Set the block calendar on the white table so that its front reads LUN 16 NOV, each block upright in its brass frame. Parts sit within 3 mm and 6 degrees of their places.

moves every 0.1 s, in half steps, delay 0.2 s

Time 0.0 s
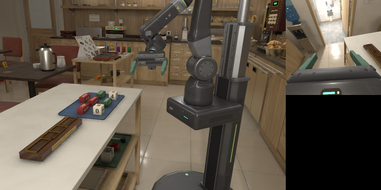C518 R506548467481539410403507524110e566444526

hold
B501503496
B504509487
B509519475
B514528462
B518536451
B522542441
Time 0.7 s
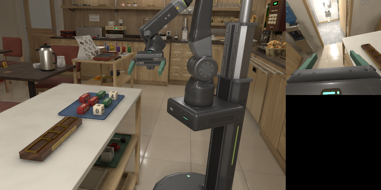C518 R502547465474539412405507531110e566444519

B525547434
B527551429
B528553426
B529553425
B529552426
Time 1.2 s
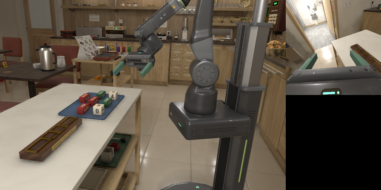C518 R484547460453539421416507554110e560444496

B527549430
B524545436
B520539444
B516533454
B512525466
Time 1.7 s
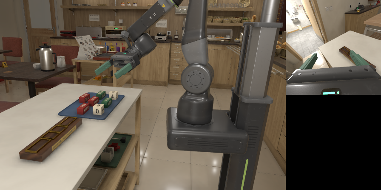C518 R465548459434539436432507573110e548444475

B508516478
B503507490
hold
hold
hold
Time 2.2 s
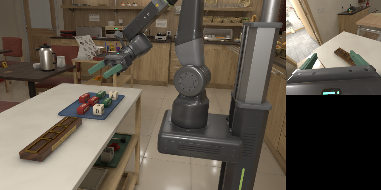C518 R460548460430539441438507578110e544444470

hold
R497492513500500497494
R495488533501502493500
R490498560503506484500
R485510583504508477500
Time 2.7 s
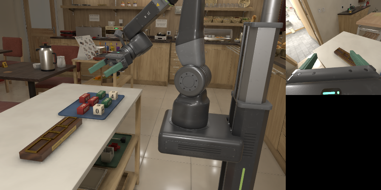C518 R460546465431542441439510579110e545444469

R484522597505508470500
R482528602505508467500
R480532602506510466500
R482534602508510467500
R484536600508510467500
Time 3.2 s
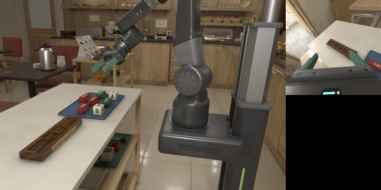C518 R455552489441561448449521583104e536445477

R481538600509510465500
R482538599509510465500
R482540599508512464500
R484540597509512465500
R484540597509512465500
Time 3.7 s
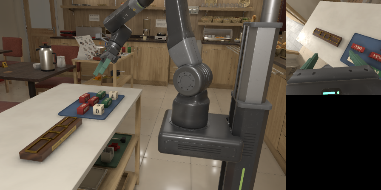C518 R450562517459581457465529589104e520451490

R485540596509512465500
R483542595511512467500
R485542593512512468500
R485542593513512467500
R485544593513512467500
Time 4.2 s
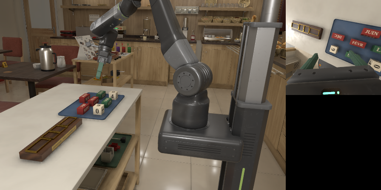C518 R446573543483593468485529594104e503462504

R485544590512512468500
R486544589514514469500
R487544587516514469500
R486544586516514469500
R487546584516514469500
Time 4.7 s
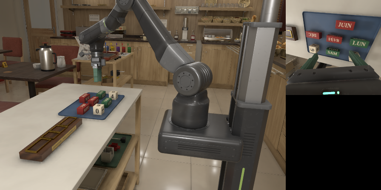C518 R441585569509598481505519598104e487482518

R489546579517512472500
R490542566517510478500
R494534546513508482500
R497526527508506488500
R501514511505504494500
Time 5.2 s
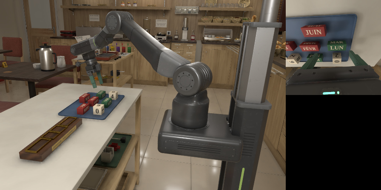C518 R438597589531595492519503598104e475506528

R502504501
hold
hold
hold
hold
R503496497
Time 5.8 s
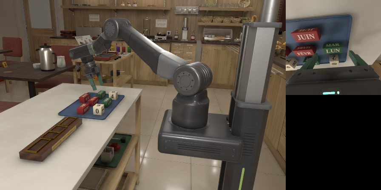C518 R438599591534594493520500598104e474509529

hold
R503496497
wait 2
R504512495
R507526495
R510542495
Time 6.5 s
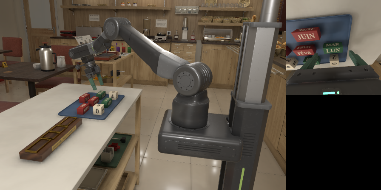C518 R438599590533594493520500598104e474509529

R511550494
R511542494
R508528497
R504512498
hold
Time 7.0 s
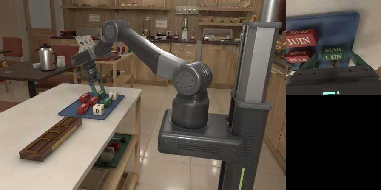C518 R440610589534594493520500598104e473513530

hold
R501498498500500500460
R501498498500500500460
R501498498500500500460
hold
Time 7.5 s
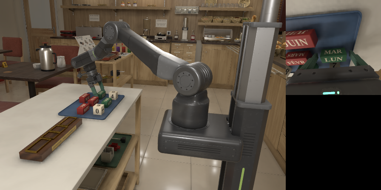C518 R441611590534594493520500598104e473513530

hold
R501498496500500500460
R501498496500500500490
R501498498500500500490
R501498498500500500490
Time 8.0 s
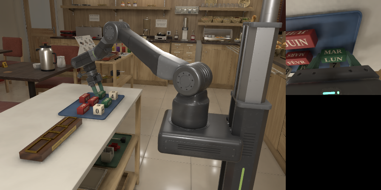C518 R441611589534594493520500598079e473513530

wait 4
R501480496
R501460493500500503500
R497438476502498513500
R493428454503498521500
R487430430503500527500
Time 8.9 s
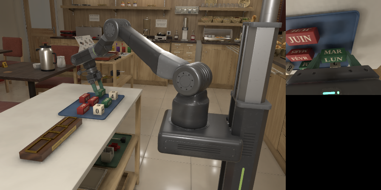C518 R440604587530595493520501598079e475505528

R485444415502500528500
R483456405500500530500
R482462399500500530500
R482470396500500530500
R482474393500498530500
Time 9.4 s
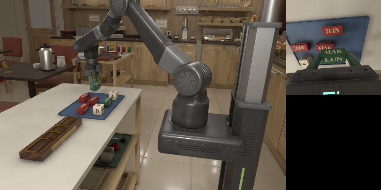C518 R436590564504600496519504598079e486478511

R482478393503498530500
R482482393503500530500
R482486393502500531500
R481488395502500531500
R481488395503500530500
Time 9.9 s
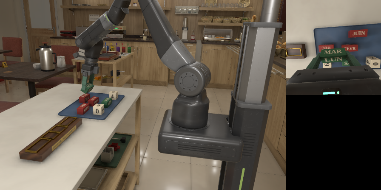C518 R430585536475597498517506598079e496463494

R480490392503500530500
R480494392503500530500
R482496393503500530500
R481496395505500531500
R481496395506502529500
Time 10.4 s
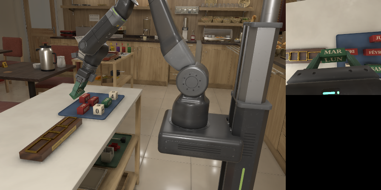C518 R425583506449586502515507599079e501456478

R482498393505502528500
R480500392505502528500
R479500394506502527500
R479500394507502525500
R481502395509502526500
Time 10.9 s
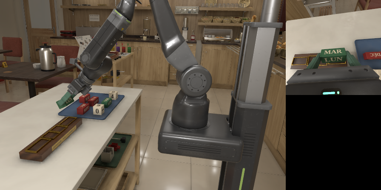C518 R419584478429570507516506599079e498457463

R482506396507502528500
R481506398507502528500
R481508398509504526500
R482512402509504526500
R484516412507502525500
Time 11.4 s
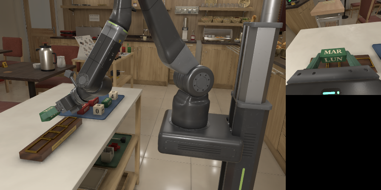C518 R414586449414549515518502598079e490466440

R489516434504502520500
R493514459504502514500
R499508483
R501502496
hold
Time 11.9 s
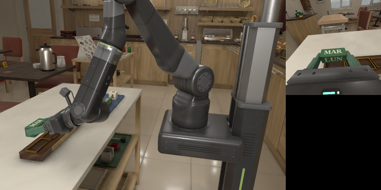C518 R411590433408534519520500598079e484478423

hold
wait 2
R502498504
hold
R502498504
hold
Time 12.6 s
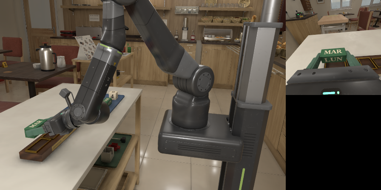C518 R411590433408534519520500598079e484478424

hold
R500510503
R500526506
R500540506500502500500
R502548504
R503540503
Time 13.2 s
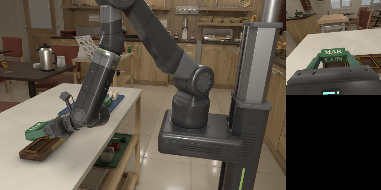C518 R411595434408534519520500598079e481482422

R503528503
R502518501
R502514501
hold
hold
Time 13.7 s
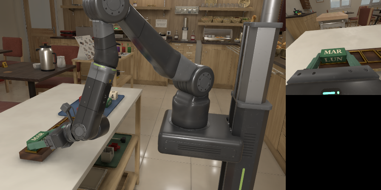C518 R410604434408534519521500598079e476490418

hold
R502500501500500500513
hold
hold
hold
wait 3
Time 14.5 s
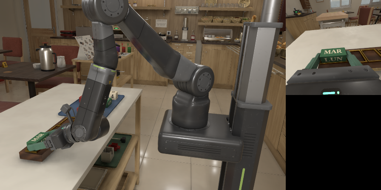C518 R410604434408535519520500598092e476490418

hold
R514484499
R527468497
R538456502507500495500
R542456513513498488476
R537466527517498480500
R531480541524498476500
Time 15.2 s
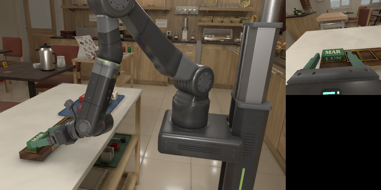C518 R416597434409536520520496598092e483481420

R526488547527496473500
R523492550525494471500
R522492551524494473500
R522494551525494474500
R520496553527494473500
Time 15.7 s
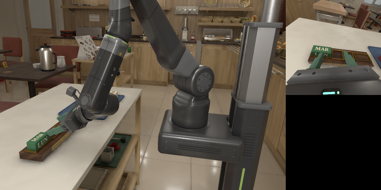C518 R424593446419552527512470595068e490469433

R522498554525492471500
R520498553522490472500
R520500553521490473500
R519500554522490474500
R519500554522490474500
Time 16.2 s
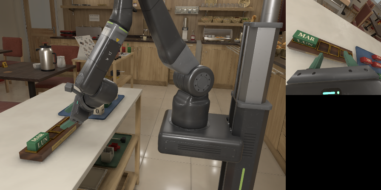C518 R429592460431564534494448585068e493463446

R518500553521490473500
R519500551521490473500
R519500551521490473500
R518502553519490472500
R518502553519488472500
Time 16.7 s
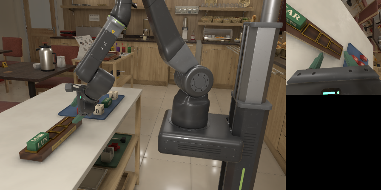C518 R434593474444571542472436571068e494460456

R518502553518488471500
R518502553518488471500
R516504554518488468500
R518504553516488466500
R518504553515488468500
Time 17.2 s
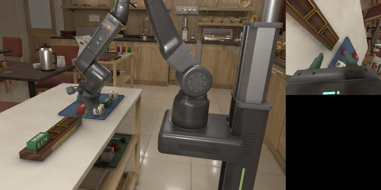C518 R438593488460576550447436555068e493460465

R518504553513488467500
R516504551512488465500
R516504549511488467500
R516506549509488465500
R514506547509488465500
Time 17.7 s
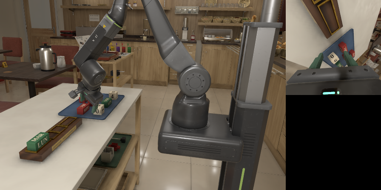C518 R442595504481580557421452539068e491462473

R514508547508488464500
R514508547506488466500
R516508546505488464500
R516510543503488466500
R512512537502490467500
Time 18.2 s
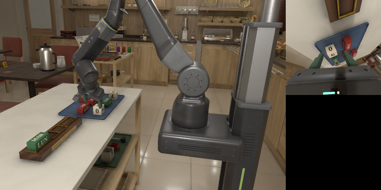C518 R445597516499579561407477528068e486466481

R509512529501492474500
R505510518500494484500
R505504507501498493500
R503500500
hold
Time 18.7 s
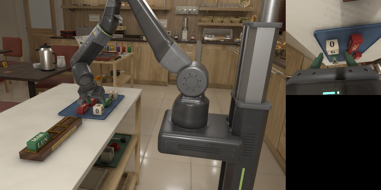C518 R448601524512577563402499520068e482471486

hold
hold
hold
R501500498
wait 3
R503508503
R505520510500500497500
R505532515
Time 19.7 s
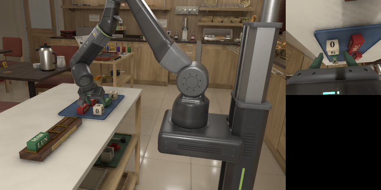C518 R448601524513577563402499521068e481471486

R505538515
R505532512
R505522510
hold
R502502501
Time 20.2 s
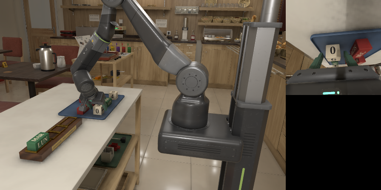C518 R449610528514577563402501521068e476477489

hold
R501498498500500500460
R501498498500500500460
R501498498500500500460
R501498498500500500460
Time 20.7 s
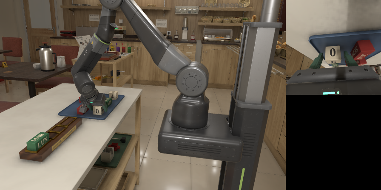C518 R449610528514577563402501521058e476478490

R501498498500500500490
R503498500502500501490
R503498500502500501490
hold
hold
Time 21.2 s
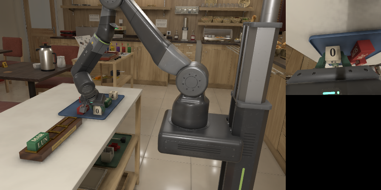C518 R449610528513576563402500521043e476478489

hold
R500500500
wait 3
R501484498500500503500
R501468498499500507500
R501462496498504517500
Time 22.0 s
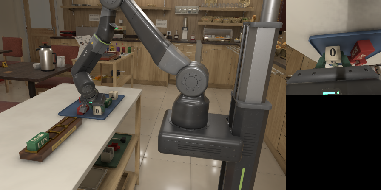C518 R449609528513576563402500521043e476477489

R498464493500510527500
R496464489501512533500
R493466483498512536500
R492466479495510536500
R489470477495510536500
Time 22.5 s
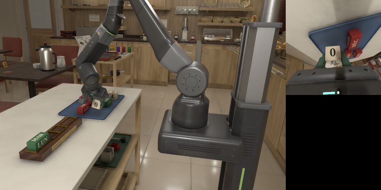C518 R447600526499579562407476529043e486467486

R488472474494512534500
R485474471494512534500
R485476468492512536500
R487480467491512535500
R484482467489512533500
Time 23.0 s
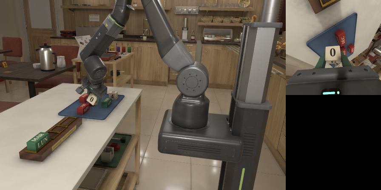C518 R444593518479579558424449540043e495460481

R484484464487510533500
R482484463485510532500
R482486463484512531500
R482490460484512531500
R482490460481512531500
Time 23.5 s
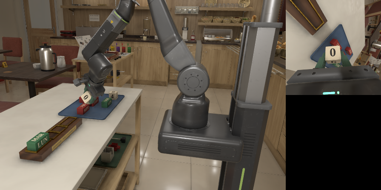C518 R438588509461576551447436555043e499457476

R480490459479512530500
R482492460478512528500
R480494459476512527500
R479494457476512524500
R479494457475514523500
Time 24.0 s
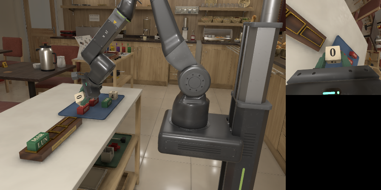C518 R433587497446573541472438573043e500456471

R480496459475514523500
R480498459474512520500
R480498459473512519500
R479498460473512519500
R480500459474512517500
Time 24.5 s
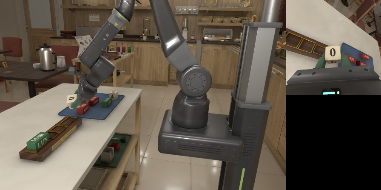C518 R427586486436570531493454589043e499457465

R480502459473514516500
R480502459473514516500
R479504460473512516500
R481506462472512513500
R482508463474514512500
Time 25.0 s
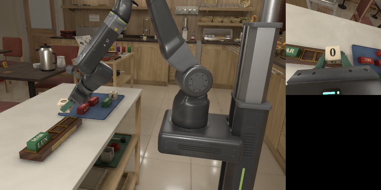C518 R420587473428567520510481598043e495459459

R485510466475512510500
R490510475481510510500
R495508488486508507500
R498504493
R501500498
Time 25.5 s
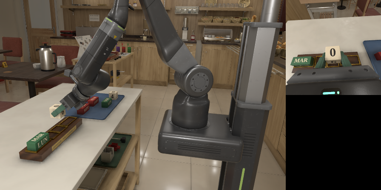C518 R417590467425565516520499598043e490463453

hold
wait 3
R503498503
hold
hold
R502498501
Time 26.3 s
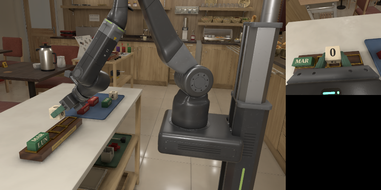C518 R417590467425564515520500598043e490463453

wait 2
R502508501
R503522500
R503538500
R503548500
R503542500
R503530500
